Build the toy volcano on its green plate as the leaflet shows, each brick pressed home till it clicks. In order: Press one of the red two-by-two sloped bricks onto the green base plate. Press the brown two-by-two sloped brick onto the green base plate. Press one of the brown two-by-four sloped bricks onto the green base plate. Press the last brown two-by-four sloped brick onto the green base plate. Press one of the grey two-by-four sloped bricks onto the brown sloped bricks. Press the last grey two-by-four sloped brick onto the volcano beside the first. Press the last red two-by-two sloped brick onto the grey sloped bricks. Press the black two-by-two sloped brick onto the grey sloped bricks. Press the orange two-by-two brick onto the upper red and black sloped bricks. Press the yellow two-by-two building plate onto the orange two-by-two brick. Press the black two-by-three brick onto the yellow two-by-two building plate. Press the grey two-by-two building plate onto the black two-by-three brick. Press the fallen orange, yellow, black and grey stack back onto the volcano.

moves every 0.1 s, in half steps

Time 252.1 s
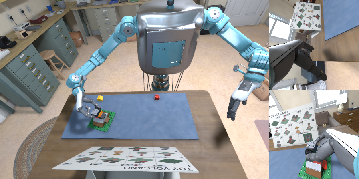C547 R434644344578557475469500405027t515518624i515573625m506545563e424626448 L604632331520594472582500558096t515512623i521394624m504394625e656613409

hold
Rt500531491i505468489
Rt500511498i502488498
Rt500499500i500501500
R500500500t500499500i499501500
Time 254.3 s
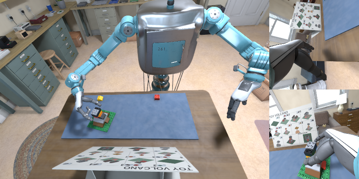C547 R433643345577558475469500405053t515500624i515593626m506544574e424626448 L604632331520594472582500558096t515512623i521394624m504394625e656613409

R479472508503500508500
R470464512506500516500
R462452520510500527500
R461444526512500536500
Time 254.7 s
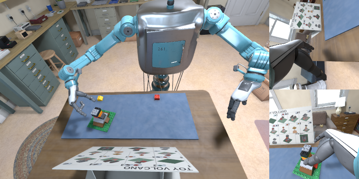C547 R426634348568570478469500405053t515500624i515593626m506544574e419618450 L604632331520594472582500558096t515512623i521394624m504394625e656613409

R468444527513500539500
R475452526513498539500
R481464522510498531500
R486476516508500521500
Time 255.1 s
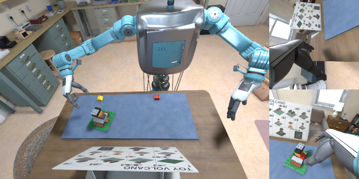C547 R420626354548587485469500405053t515500624i515593626m506544574e413607453 L604632331520594472582500558096t515512623i521394624m504394625e656613409

R493490510504500511500
hold
R500500500
R501500498500500500500
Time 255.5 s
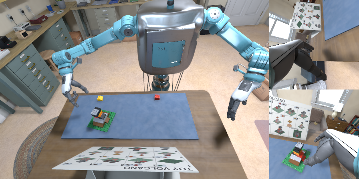C547 R419625355545588486469500405053t515500624i515593626m506544574e412606453 L604632331520594472581500558096t515512623i521394624m504394625e656613409

hold
R500500500
hold
hold
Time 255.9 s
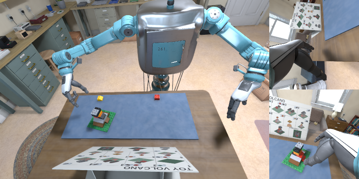C547 R419625355545588486469500405053t515500624i515593626m506544574e412606453 L604632331520594472582500558096t515512623i521394624m504394625e656613409

hold
